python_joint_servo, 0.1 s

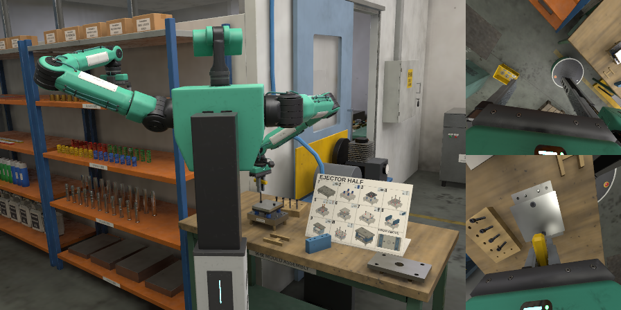R joints 88 30 -124 110 -105 58 -142, 471 -123 178, -1 0 -100, -74 67 0, 15. L joints 42 123 -18 120 125 -100 17, 301 505 642, 0 0 -100, 0 -100 0, 110. Torso joints 868. Base. Camera -1424 -196 773, 97 11 -22, 10 -99 -4
right.servo_j([1.544, 0.516, -2.168, 1.926, -1.831, 1.016, -2.485])
right.gripper.move(0.015)
left.servo_j([0.728, 2.138, -0.320, 2.102, 2.182, -1.741, 0.290])
left.gripper.move(0.110)
torso.move(0.868)
base.move(0.000, 0.000, 0.000)

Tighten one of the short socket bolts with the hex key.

right.servo_j([1.530, 0.523, -2.153, 1.932, -1.852, 1.030, -2.329])
right.gripper.move(0.000)
